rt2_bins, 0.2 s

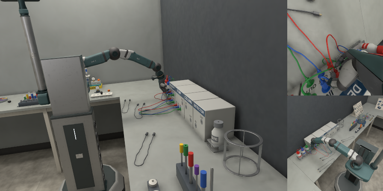R 116 -729 98, -54 -44 -71, 79 0 -61, 11, tips 17 29 108, 17 65 108, 7 44 72. Base. Camera -1425 -339 588, 95 -11 -30, -14 -99 -8

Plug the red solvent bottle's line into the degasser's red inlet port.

0 128 128 128 128 128 128 221 128 130 126 128 128 128 128 127 129 128 128 128
